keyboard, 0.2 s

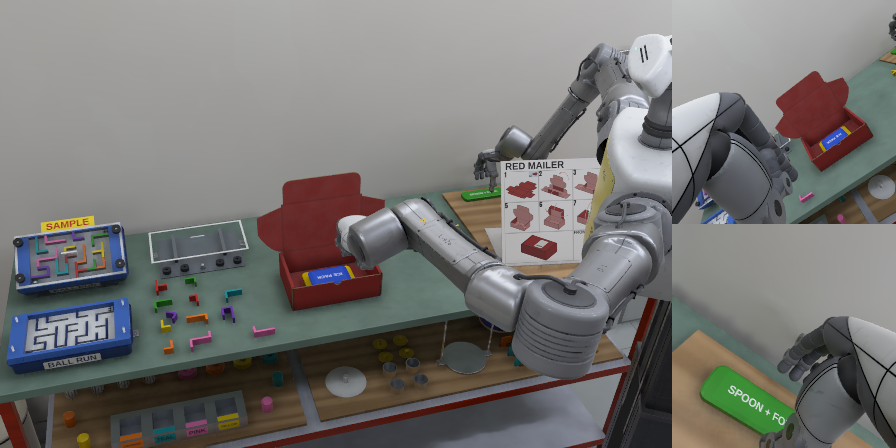R 501 1205 1983, 0 100 0, -27 0 96, 65, tips 12 11 134, 25 92 136, 7 92 135, -12 92 131. L 53 840 1082, -6 97 25, 22 26 -94, 0, tips 22 -47 87, 19 -52 134, 7 -47 80, -11 -43 71. Base. Camera 1274, 1 57 82, 100 -1 0

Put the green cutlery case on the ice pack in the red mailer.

R> a3 f23
